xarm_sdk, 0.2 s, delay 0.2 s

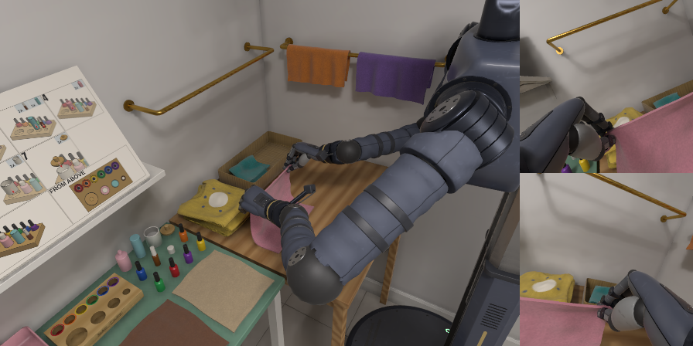R 536 -85 163, 57 20 -80, 79 -40 46, 0, tips 16 41 124, 22 51 126, 4 46 125, -13 47 122, -28 49 109. L 558 116 156, 50 -40 -77, -82 8 -57, 0, tips 16 -40 123, 23 -53 126, 6 -48 125, -13 -47 122, -27 -48 109. Base. Camera 95 819 858, 43 -70 -58, -88 -47 -8
right.set_servo_cartesian([536.4, -84.9, 162.7, 149.8, -22.7, 76.0])
right.set_gripper_position(0)
right.move_thumb(15.7, 40.8, 124.3)
right.move_index(21.8, 51.5, 126.0)
right.move_middle(3.6, 45.7, 124.7)
right.move_ring(-13.0, 47.1, 121.6)
right.move_little(-27.6, 49.2, 109.0)
left.set_servo_cartesian([558.2, 116.3, 156.2, -143.4, -16.4, -107.5])
left.set_gripper_position(0)
left.move_thumb(16.5, -40.5, 123.4)
left.move_index(22.8, -52.7, 126.4)
left.move_middle(6.1, -47.9, 125.0)
left.move_ring(-12.5, -47.2, 121.9)
left.move_little(-27.1, -48.5, 109.0)
base.move(0.0, 0.0, 0.0)

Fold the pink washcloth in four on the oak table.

right.set_servo_cartesian([540.1, -86.7, 158.7, 149.1, -22.4, 76.7])
right.move_thumb(21.5, 82.3, 98.9)
right.move_index(18.2, 25.1, 112.5)
right.move_middle(5.5, 35.1, 118.1)
right.move_little(-27.6, 49.3, 109.0)
left.set_servo_cartesian([561.5, 115.3, 152.0, -143.3, -16.3, -107.5])
left.move_thumb(20.7, -79.3, 99.9)
left.move_index(17.5, -24.9, 111.8)
left.move_middle(4.9, -37.1, 117.9)
left.move_little(-27.5, -49.3, 109.0)
